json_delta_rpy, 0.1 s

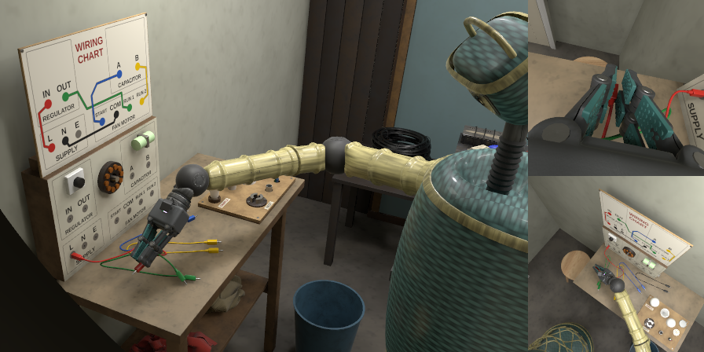R 772 167 96, 5 82 -57, 100 -2 4, 11. Camera 15 937 907, 43 -77 -48, -86 -51 5

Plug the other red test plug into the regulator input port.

{"arm": {"position": {"x": 15.8, "y": -3.1, "z": 9.1}, "rotation": {"roll": -4.5, "pitch": -0.3, "yaw": -5.4}, "grip": 0.00}}
